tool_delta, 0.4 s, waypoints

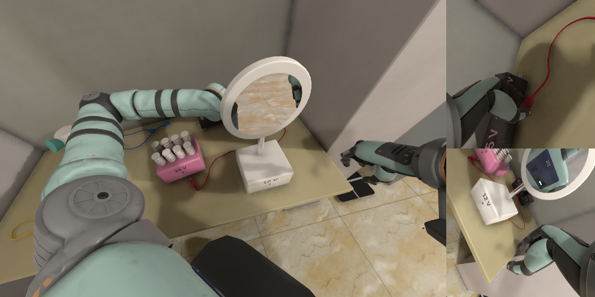R 232 314 142, 18 98 9, -46 0 89, 18, tips 12 18 105, 13 60 105, 5 37 63. L -41 405 407, -17 98 7, -37 0 -93, 5, tips 12 -28 104, 14 -53 106, 6 -38 53. Base. Head 35 42. Camera 1246, -12 80 58, 99 15 0

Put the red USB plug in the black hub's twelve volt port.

R500500500500500500500t500500500i500500500m500500500 L497509495506501534495t501486496i502516495m500500500 B500500500 E500500
